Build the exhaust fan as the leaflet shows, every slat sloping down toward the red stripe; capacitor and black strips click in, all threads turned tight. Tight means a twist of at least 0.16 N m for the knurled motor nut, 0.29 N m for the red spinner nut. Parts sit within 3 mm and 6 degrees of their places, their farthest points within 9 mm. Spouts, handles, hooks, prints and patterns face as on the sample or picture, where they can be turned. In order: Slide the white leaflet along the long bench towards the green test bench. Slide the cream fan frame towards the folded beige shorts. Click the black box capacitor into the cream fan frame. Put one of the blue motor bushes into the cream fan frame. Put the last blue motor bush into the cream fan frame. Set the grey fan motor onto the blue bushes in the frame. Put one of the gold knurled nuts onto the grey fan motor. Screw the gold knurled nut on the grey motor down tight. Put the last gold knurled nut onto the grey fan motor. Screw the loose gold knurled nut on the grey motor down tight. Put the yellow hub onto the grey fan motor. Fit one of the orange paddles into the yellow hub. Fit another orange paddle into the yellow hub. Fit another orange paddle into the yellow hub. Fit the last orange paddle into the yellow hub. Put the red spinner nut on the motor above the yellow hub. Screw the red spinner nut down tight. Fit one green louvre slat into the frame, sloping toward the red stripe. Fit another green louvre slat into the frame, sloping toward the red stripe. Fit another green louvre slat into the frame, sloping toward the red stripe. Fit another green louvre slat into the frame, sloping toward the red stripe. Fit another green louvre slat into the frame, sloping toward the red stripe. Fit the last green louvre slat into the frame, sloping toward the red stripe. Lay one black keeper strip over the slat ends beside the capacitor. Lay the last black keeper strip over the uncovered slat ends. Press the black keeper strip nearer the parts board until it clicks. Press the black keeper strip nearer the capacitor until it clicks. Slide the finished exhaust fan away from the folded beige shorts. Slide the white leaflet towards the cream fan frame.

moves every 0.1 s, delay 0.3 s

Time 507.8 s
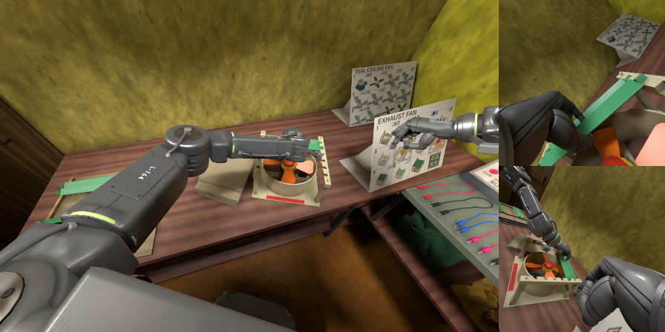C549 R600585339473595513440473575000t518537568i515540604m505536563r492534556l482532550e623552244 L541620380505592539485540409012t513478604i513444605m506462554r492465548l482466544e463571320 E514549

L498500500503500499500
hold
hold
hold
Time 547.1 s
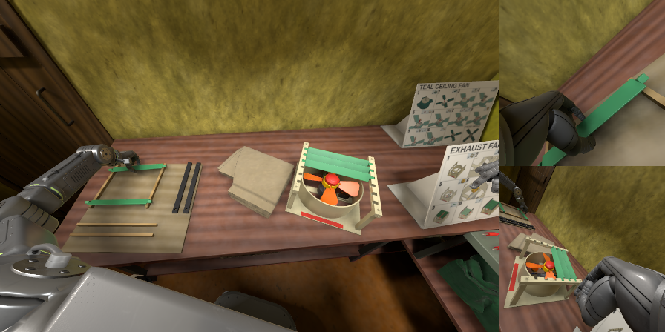C549 R629586306476596517454473585000t518537568i515540604m505536563r492534556l482532550e627554211 L375648375502600501508500400018t512482604i513439606m505464562r492466555l482467550e386584281 E514549

Lt501494498i501506498m500500499l500500499
Lt501491498i501509498m500500497r500500498l500500498
Li501508498
Lm500500497r500500497l501500498
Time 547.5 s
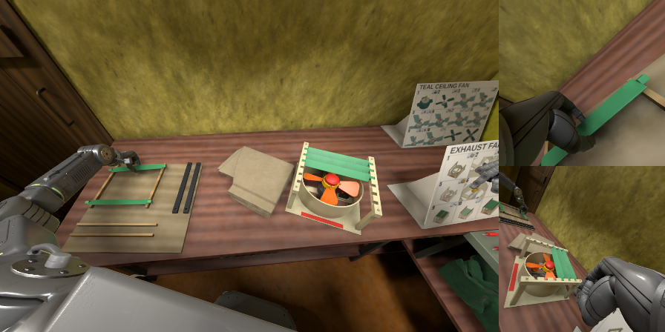C549 R629586306476596517454473585000t518537568i515540604m505536563r492534556l482532550e627554211 L375649375502600501508500400015t512481604i513443606m505464562r492466555l482467550e386584281 E514549

Lm500500497l501500498
Lr500500498
Lm500500497r500500498l500500498
L500496499
L500490499m500500498r499499498l500500498
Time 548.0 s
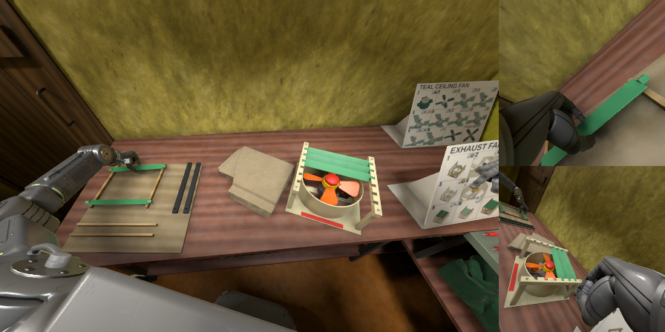C549 R629586306476596517454473585000t518537568i515540604m505536563r492534556l482532550e627554211 L375649375502600501508500400013t513480604i513444605m505463558r492466552l483467547e386584281 E514549

L501484499
L503480499501500500500
L507476499501501500500
L511473499502502500500m500499499r500499499l500499500
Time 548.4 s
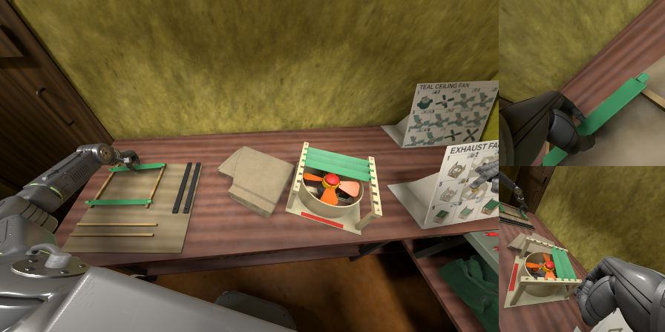C549 R629586306476596517454473585000t518537568i515540604m505536563r492534556l482532550e627554211 L375648375502600501508500400013t513480604i513444605m505463555r492466550l482467545e386584281 E514549

L518468499502502500500
L527463498503503500500
L539461495504503500500
L549463492505504501500
